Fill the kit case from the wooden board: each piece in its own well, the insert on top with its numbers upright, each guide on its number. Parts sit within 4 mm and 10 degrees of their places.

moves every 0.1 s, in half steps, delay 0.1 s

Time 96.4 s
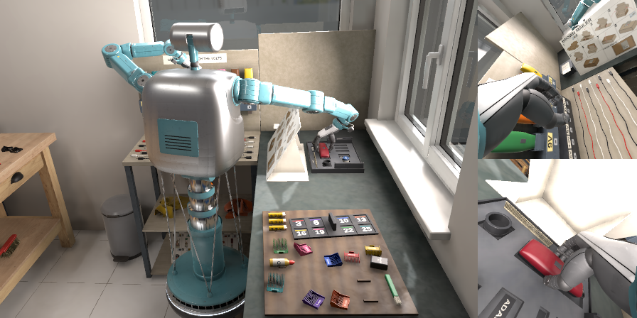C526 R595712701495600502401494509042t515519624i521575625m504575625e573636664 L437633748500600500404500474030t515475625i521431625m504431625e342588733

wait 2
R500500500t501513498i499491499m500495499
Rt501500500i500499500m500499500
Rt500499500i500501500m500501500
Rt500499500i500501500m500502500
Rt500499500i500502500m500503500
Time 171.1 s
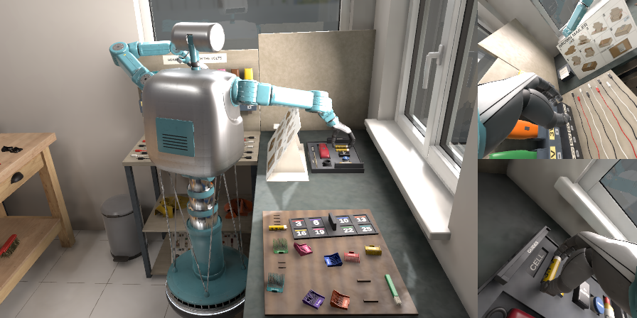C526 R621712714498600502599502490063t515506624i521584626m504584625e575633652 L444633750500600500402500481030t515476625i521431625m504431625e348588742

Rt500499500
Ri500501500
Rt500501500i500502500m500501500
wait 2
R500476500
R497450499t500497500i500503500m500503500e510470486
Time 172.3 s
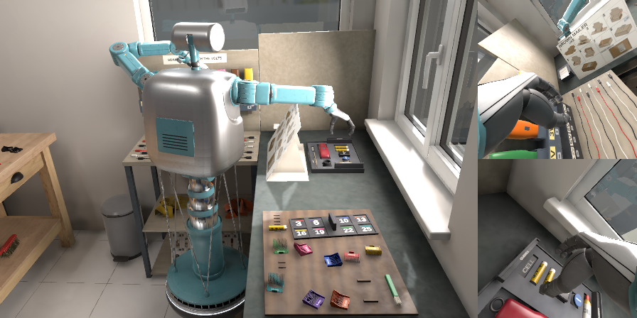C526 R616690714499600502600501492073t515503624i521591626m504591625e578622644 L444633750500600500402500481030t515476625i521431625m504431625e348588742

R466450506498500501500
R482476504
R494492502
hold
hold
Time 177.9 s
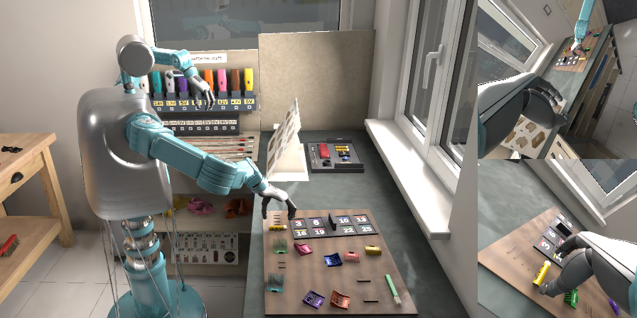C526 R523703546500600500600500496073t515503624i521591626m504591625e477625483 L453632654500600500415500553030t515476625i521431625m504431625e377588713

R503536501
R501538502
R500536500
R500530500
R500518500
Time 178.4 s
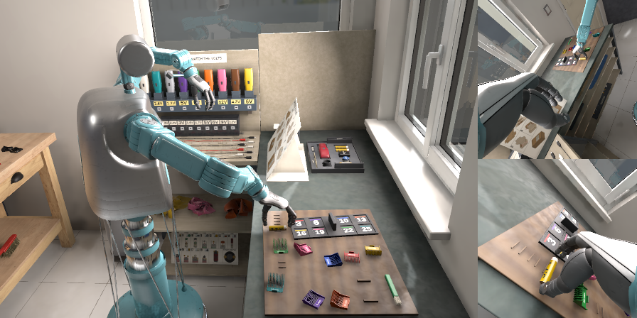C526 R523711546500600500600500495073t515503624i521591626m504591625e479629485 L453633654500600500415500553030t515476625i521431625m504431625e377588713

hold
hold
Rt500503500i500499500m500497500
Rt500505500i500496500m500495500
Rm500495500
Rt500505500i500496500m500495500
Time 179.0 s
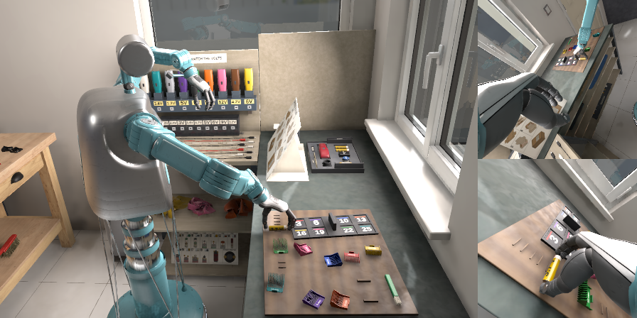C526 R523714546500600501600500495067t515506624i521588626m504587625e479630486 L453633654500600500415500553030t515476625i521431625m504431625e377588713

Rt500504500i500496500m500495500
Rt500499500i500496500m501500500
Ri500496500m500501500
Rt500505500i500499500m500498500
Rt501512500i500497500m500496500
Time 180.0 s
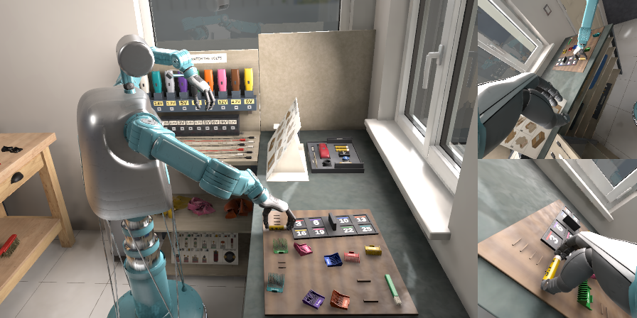C526 R523714546500600501600500495060t515510624i521585625m504585625e479630486 L453633654500600500415500553030t515476625i521431625m504431625e377588713

hold
hold
R502476499
R506450498500506500500
R524426489500520500500e502466493
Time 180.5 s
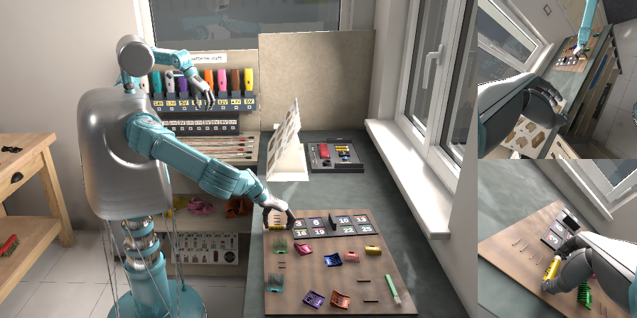C526 R524710546500600501600500495060t515509624i521584626m504584625e478628485 L453633654500600500415500553030t515476625i521431625m504431625e377588713

R545420477500538500500
R571436466500558500500
R586462456500570500500
R588480439500568500500
R579486425500558500500
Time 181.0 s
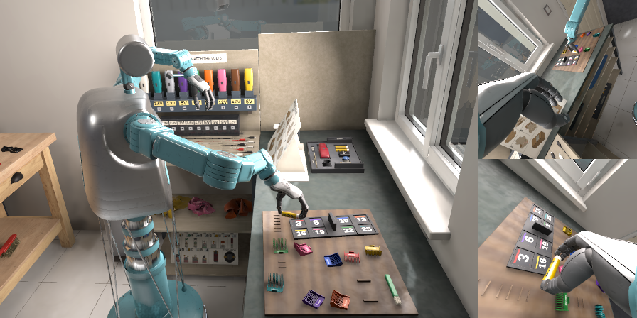C526 R539695538500600501588500452060t515509624i521584626m504584625e483624490 L453633654500600500415500553030t515476625i521431625m504431625e377588713

R566488411500544500500e504492505
R555486404500532500500e498488494
R546482398499522498500t499514499e489488483
R539482401497516499500
R532484416499510498500
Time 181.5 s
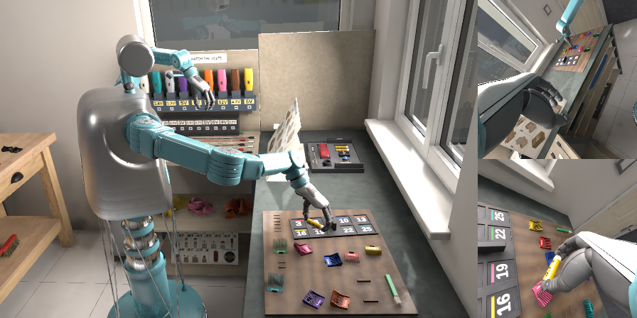C526 R555692514500600501567501426060t515509624i521584626m504584625e482622488 L453633654500600500415500553030t515476625i521431625m504431625e377588713

R521490441500506500500
R510494469
hold
R500498500499500498500
hold
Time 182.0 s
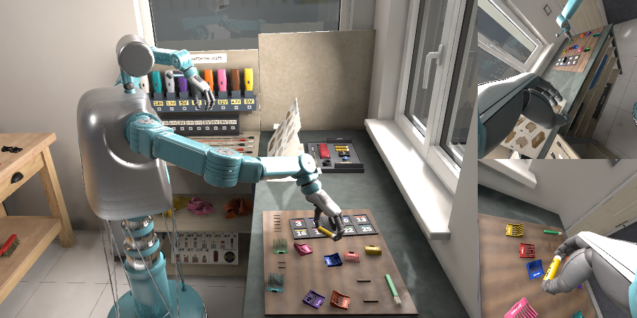C526 R559690503500600501564501423060t514509624i521584626m504584625e481621487 L453633654500600500415500553030t515476625i521431625m504431625e377588713

hold
B504501505
B513504518
B525509535
B536514550
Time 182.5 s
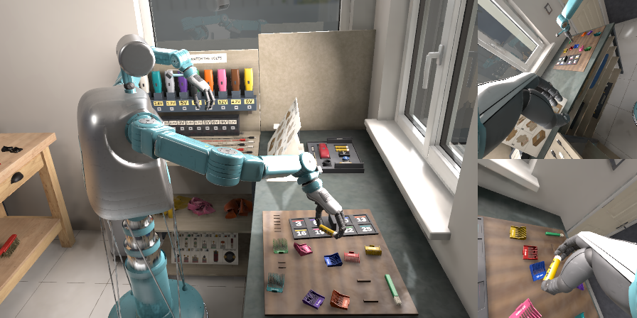C526 R564689511501600502567501425060t514509624i521584626m504585625e490621496 L453632658500600500413500550030t515475625i521431625m504431625e374588717

B542517559
B543517561
B538515555
B530511543
B518507526
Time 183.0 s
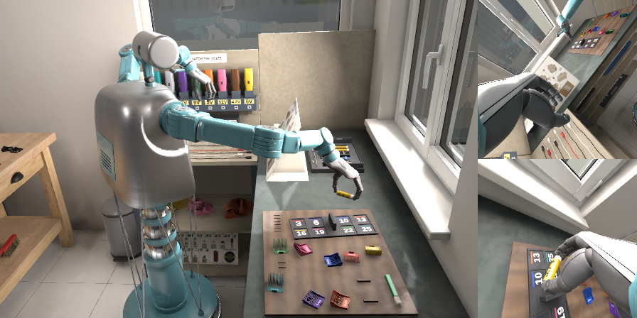C526 R589690564500600501580501440060t514509624i521584626m504584625e517621530 L452633687500600500405500532030t515476625i521431625m504431625e364588727

B508503512
B510501514
B522501530
B536502548
B546504558
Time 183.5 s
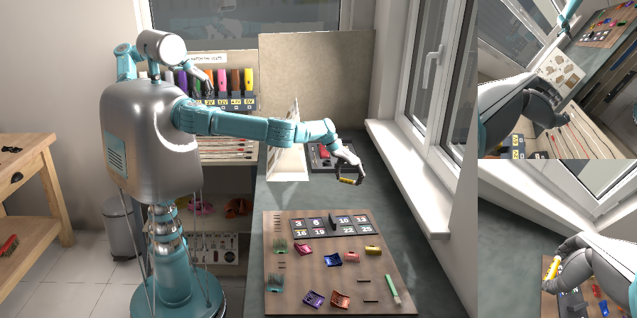C526 R599689593500600502586500449060t514509624i521584626m504585625e534621556 L449632700501600501402500521030t515475625i521431625m504431625e357588731

B548505561
B544504556
B534503545
B521502528
B509501513
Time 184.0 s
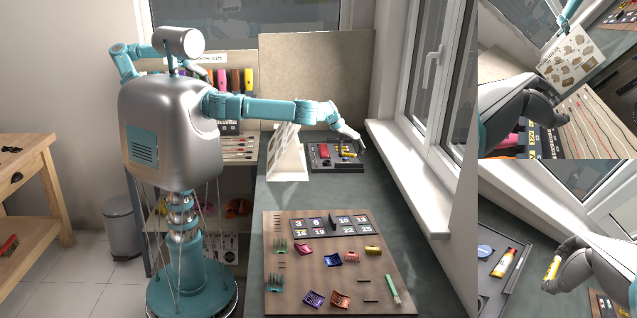C526 R613690650500600501594501467060t514509624i521584626m504584625e555621597 L445633725500600500400500501030t515476625i521431625m504431625e348588736

B510498514
B521495529
B534493546
B544492557
Rt501514499 B547491561
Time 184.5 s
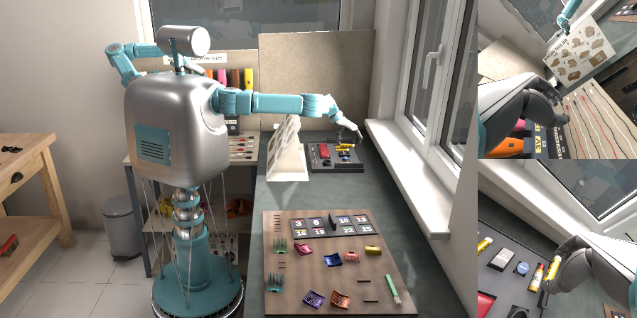C526 R617690679500600501597501478060t514509624i521584626m504585625e567621623 L442633734500600500400500490030t515476625i521431625m504431625e344588735

B544492558
B535494547
B522496530
B508498512
hold
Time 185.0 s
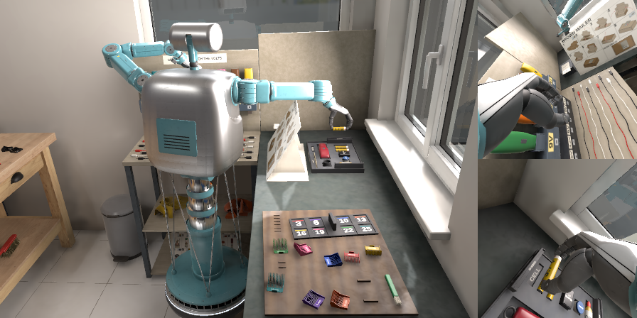C526 R618690726500600501600501494060t515509624i521584626m504584625e578621657 L436633751500600500404500473030t515476625i521431625m504431625e341588734

hold
hold
hold
hold
hold
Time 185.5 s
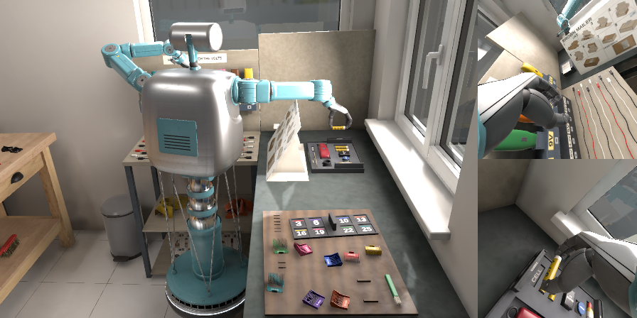C526 R618690724500600501600500494060t515509624i521584626m504584625e577621656 L436633750500600500404500474030t515476625i521431625m504431625e341588734

R509518497500502500500
R517542494
R516570492501502502500
R511584494
R506576498500502500500
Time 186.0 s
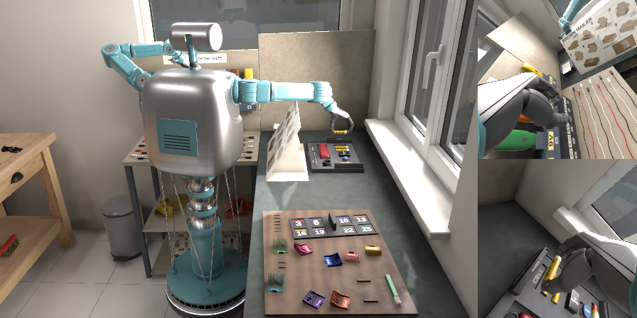C526 R621700723499600501600501493060t515509624i521584626m504584625e576627659 L436633750500600500404500474030t515476625i521431625m504431625e341588734

R502554499
R500528500
hold
hold
hold
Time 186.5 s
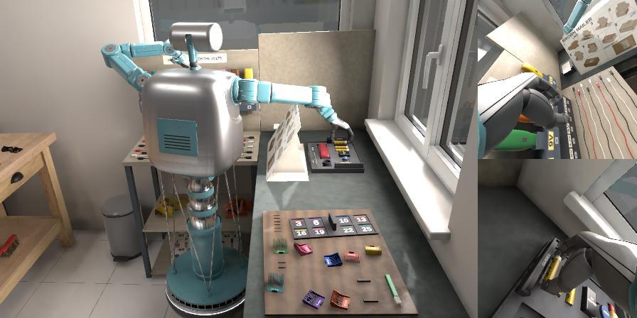C526 R622710723499600501600501492060t515509624i521584626m504584625e575630661 L436632750500600500404500474030t515476625i521431625m504431625e341588734

R499502498
R499504498
R499506498
R500508500
R500508500
R500508500
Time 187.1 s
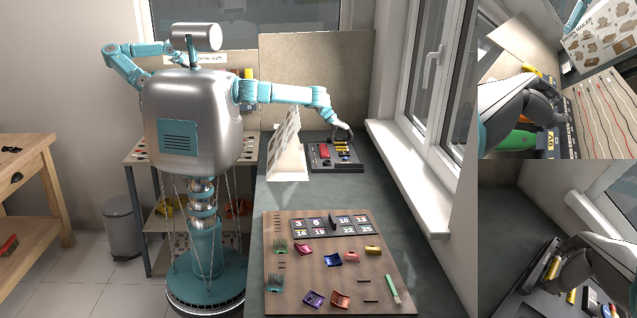C526 R621711723499600501600501492060t515509624i521584626m504584625e575631661 L436633750500600500404500474030t515476625i521431625m504431625e341588734

R500506500
hold
hold
hold
hold
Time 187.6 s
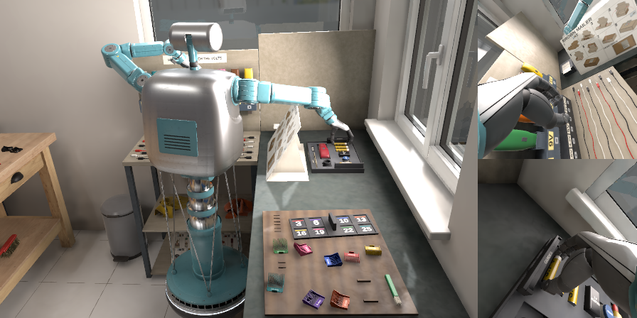C526 R621712723499600501600501492060t515509624i521584626m504584625e574631662 L436633750500600500404500474030t515476625i521431625m504431625e341588734

hold
R499502498
hold
hold
hold
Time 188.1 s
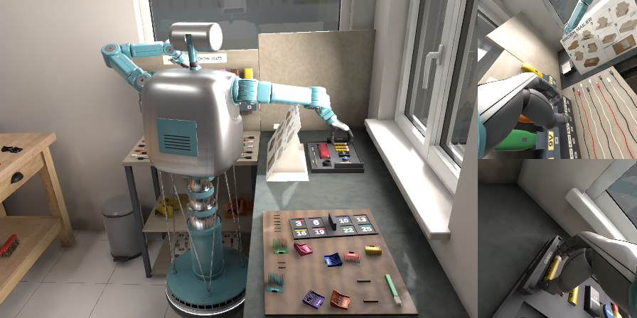C526 R621712722499600501600501492060t515509624i521584626m504584625e574631662 L436633750500600500404500474030t515476625i521431625m504431625e341588734

Rt500507500i500496500m500497500
R500500500t500501500i500500501m500500501
Rt500499500i500501500m500501500
Rt500499500i500502500m500502500
Rt500498500m500502500
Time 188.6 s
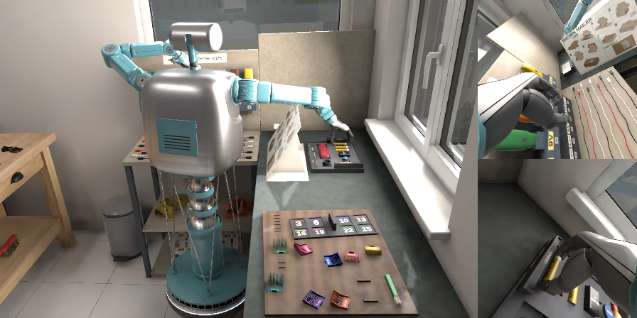C526 R621712722499600501600501492064t515507624i521586626m504586625e574631662 L436633750500600500404500474030t515476625i521431625m504431625e341588734

Ri500502500m500502500
Ri500501500m500502500
hold
hold
Rm500501500
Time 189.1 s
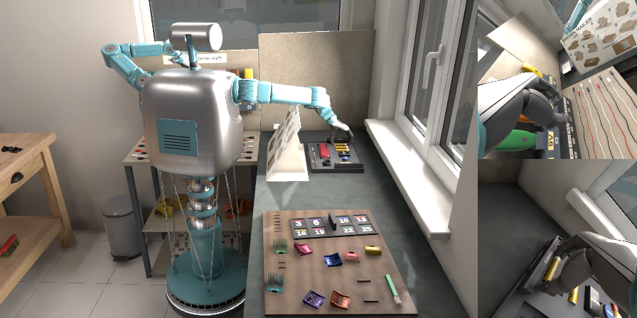C526 R621712722499600501600501492067t515506624i521587626m504588625e574631662 L436633750500600500404500474030t515476625i521431625m504431625e341588734

hold
Rm500501500
hold
R500496500
R500476500
R499452504500494500500
R494438525500472500500m500499500e511466483
R486438550500446500500e510466486
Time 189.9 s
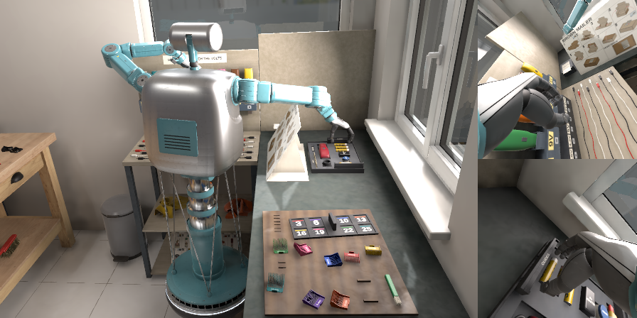C526 R621707723499600501600501494067t515506624i521587626m504588625e575629660 L436633750500600500404500474030t515476625i521431625m504431625e341588734

R479458567499424498500e506478492
R476482570499412498500
R472494559500408500500
R469496543502408499500
R466494525502414499500
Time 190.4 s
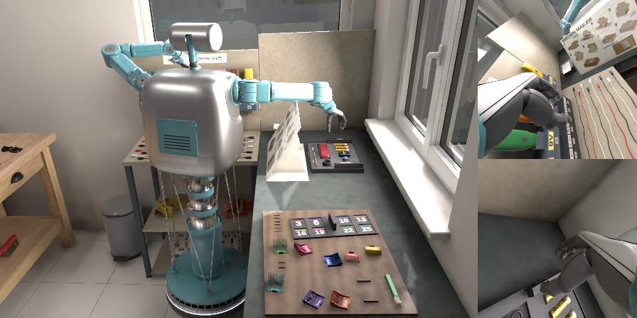C526 R615698739499600500577501563067t515506624i521587626m504588625e577624657 L436633750500600500404500474030t515476625i521431625m504431625e341588734

R466494512502422499500
R469492503500426500500
R468492494500424500500
R463492486502422499500
R457490475502418499500
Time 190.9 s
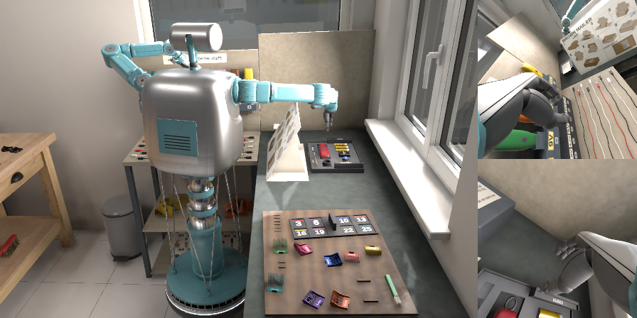C526 R606696740500600500518500598067t515506624i521587626m504588625e577626653 L436633750500600500404500474030t515476625i521431625m504431625e341588734

R454488468502414499500
R459488470501426502500
R470492475501446502500
R482496485500470500500
hold
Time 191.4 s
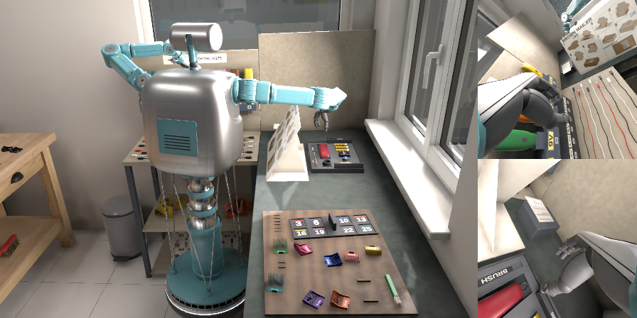C526 R597694734499600502461498592067t515506624i521587626m504588625e577628652 L436633750500600500404500474030t515476625i521431625m504431625e341588734

hold
hold
B499500499
B493497496
B481493489
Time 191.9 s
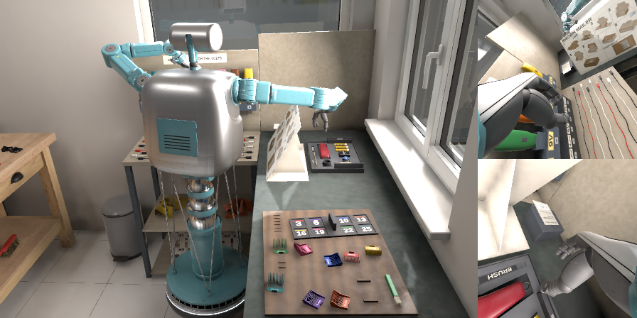C526 R597693733500600502457498590067t515506624i521587626m504588625e577628652 L436633749500600500403500474030t515476625i521431625m504431625e341588734

B468488482
R501498491 B456484475
B448481471
B444480468
B443480468
